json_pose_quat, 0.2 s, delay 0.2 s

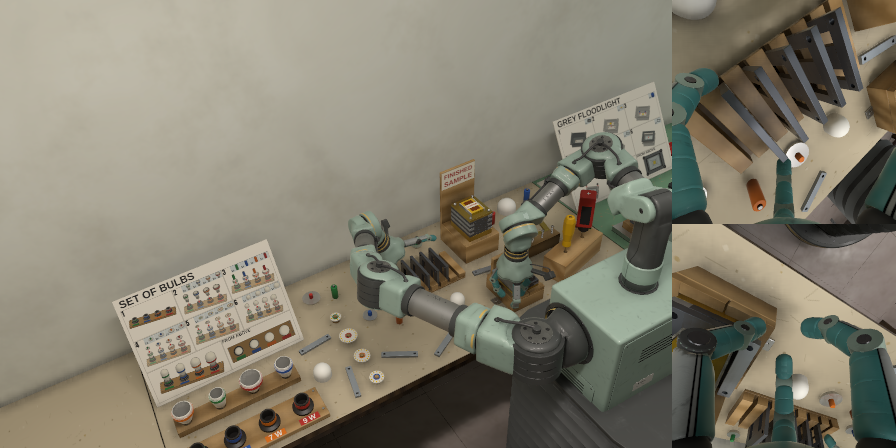R 390 -26 75, 0 0 -100, 0 100 0, 37, tips 0 -27 146, 23 13 146, -23 14 146. L 632 152 79, 0 -50 -87, 0 -87 50, 142, tips 0 112 126, 61 -35 147, -62 -36 147. Base. Camera -520 794 1344, 72 -28 -63, -44 -89 -12
{"right": {"position": [0.390, -0.026, 0.075], "rotation": [0.002, -0.002, -1.000, -0.001], "gripper": 0.037, "thumb": [0.000, -0.027, 0.146], "index": [0.023, 0.013, 0.146], "middle": [-0.023, 0.014, 0.146]}, "left": {"position": [0.632, 0.152, 0.079], "rotation": [0.259, 0.966, -0.002, -0.001], "gripper": 0.142, "thumb": [0.000, 0.112, 0.126], "index": [0.061, -0.035, 0.147], "middle": [-0.062, -0.036, 0.147]}, "base": [0.000, 0.000, 0.000]}

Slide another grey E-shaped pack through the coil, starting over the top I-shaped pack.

{"left": {"position": [0.632, 0.152, 0.080], "gripper": 0.125, "index": [0.039, -0.022, 0.149], "middle": [-0.040, -0.023, 0.149]}}
